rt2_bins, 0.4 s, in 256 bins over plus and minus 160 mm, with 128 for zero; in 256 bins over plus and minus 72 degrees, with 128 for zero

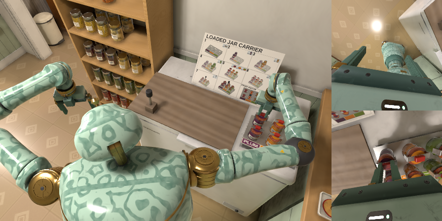R 381 -608 120, 0 0 -100, -57 -82 0, 21. L 420 218 249, 0 0 -100, 0 -100 0, 110. Base. Camera -171 -121 968, 60 -3 -80, -10 -99 -4

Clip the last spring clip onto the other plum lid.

0 127 128 124 128 128 128 233 128 128 128 128 128 128 0 128 128 128
